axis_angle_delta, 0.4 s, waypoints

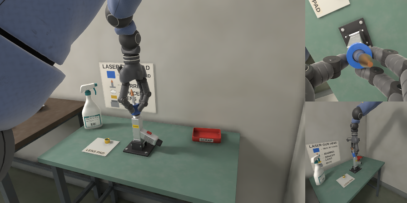R 643 -469 197, 1 1 -100, 60 -80 0, 18, tips 0 -22 175, 15 29 180, -15 9 173. Base. Camera -152 -473 525, 93 -7 -36, -10 -99 -6

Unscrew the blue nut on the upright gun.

position: -0.3 -0.2 -0.1; rotation: 0.45 -0.89 -0.05 5.9; gripper: 0.4; thumb: 0.0 1.4 -0.5; index: 0.0 -2.0 -0.7; middle: 0.0 0.2 0.1
base: 0.0 0.0 0.0
